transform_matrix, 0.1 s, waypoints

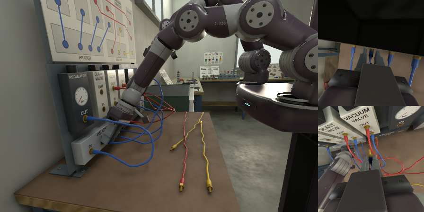R 552 -43 286, 43 19 -88, 0 -98 -21, 12. L 640 181 75, 44 36 -82, 0 -91 -40, 25. Base. Camera 335 647 330, 22 -94 -25, -98 -21 -4
right matrix: 0.902 0.000 0.432 0.552 -0.090 -0.978 0.187 -0.043 0.423 -0.208 -0.882 0.286; gripper: 0.012
left matrix: 0.896 0.001 0.444 0.640 -0.179 -0.914 0.363 0.181 0.407 -0.405 -0.819 0.075; gripper: 0.025
base: 0.000 0.000 0.000

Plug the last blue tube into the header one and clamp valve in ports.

right matrix: 0.903 -0.014 0.430 0.553 -0.099 -0.979 0.177 -0.044 0.418 -0.203 -0.885 0.287; gripper: 0.000
left matrix: 0.896 0.002 0.445 0.640 -0.179 -0.914 0.365 0.181 0.407 -0.406 -0.818 0.074
base: 0.001 0.000 0.000
